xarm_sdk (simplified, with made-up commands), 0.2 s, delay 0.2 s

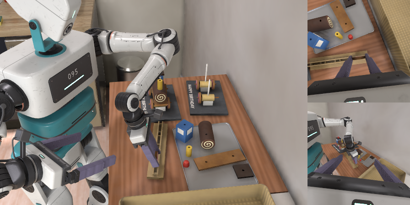R 400 -222 319, 21 91 -35, 98 -21 4, 128. L 443 34 70, 31 14 -94, 41 -91 0, 51. Base. Camera 846 -671 929, -40 69 -60, 87 49 -2
right.set_servo_cartesian([400.2, -221.8, 319.2, 173.3, -69.6, 84.1])
right.set_gripper_position(850)
left.set_servo_cartesian([443.3, 33.6, 69.6, 179.9, -19.8, 24.4])
left.set_gripper_position(336)
base.move(0.0, 0.0, 0.0)

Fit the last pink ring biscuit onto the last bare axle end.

right.set_servo_cartesian([400.1, -221.7, 319.2, 173.3, -69.6, 84.1])
left.set_servo_cartesian([450.2, 76.9, 133.4, 179.9, -19.8, 24.8])
left.set_gripper_position(323)
